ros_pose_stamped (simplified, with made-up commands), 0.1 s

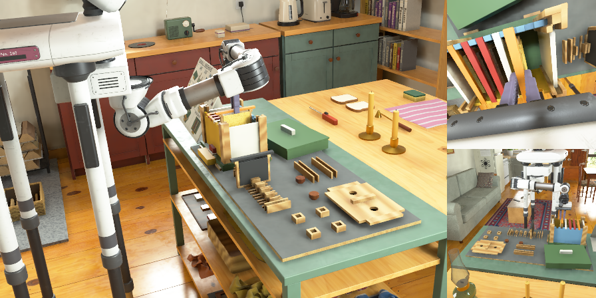R 605 292 206, 0 1 -100, 13 -99 -1, 13. Base. Camera 236 -1453 807, 16 91 -39, 98 -21 -7
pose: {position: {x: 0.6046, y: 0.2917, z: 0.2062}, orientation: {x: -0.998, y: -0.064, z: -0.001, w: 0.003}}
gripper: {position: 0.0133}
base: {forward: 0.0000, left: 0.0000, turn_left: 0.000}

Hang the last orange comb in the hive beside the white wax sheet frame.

pose: {position: {x: 0.6046, y: 0.2917, z: 0.1792}, orientation: {x: -0.998, y: -0.064, z: -0.001, w: 0.003}}
gripper: {position: 0.0067}
base: {forward: -0.0002, left: -0.0001, turn_left: 0.000}
